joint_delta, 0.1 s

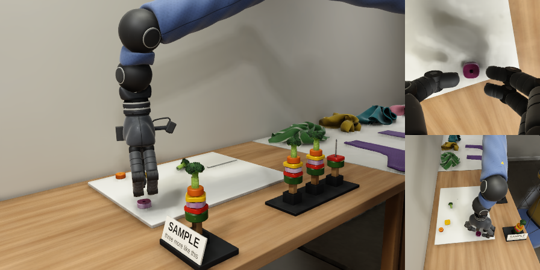R joints 110 9 -120 85 -65 23 28, 836 47 50, -2 2 -100, -73 68 3, 39, tips 0 -32 159, 15 29 160, -15 30 160. Torso joints 627. Camera 291 642 349, 52 -82 -21, -85 -53 -4

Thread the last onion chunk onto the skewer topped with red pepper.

R497498489502512494455501t500500500i500500500m500500500
